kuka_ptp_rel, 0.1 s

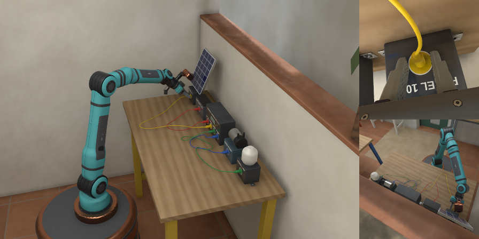R joints -31 12 99 -44 39 66, 813 339 53, 70 -9 -71, 12 99 0, 31. Camera -124 -1748 1248, 33 79 -52, 92 -39 0

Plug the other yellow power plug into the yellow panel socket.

PTP_REL {A1 -0.07, A2 -0.28, A3 0.00, A4 0.23, A5 0.09, A6 -0.10}
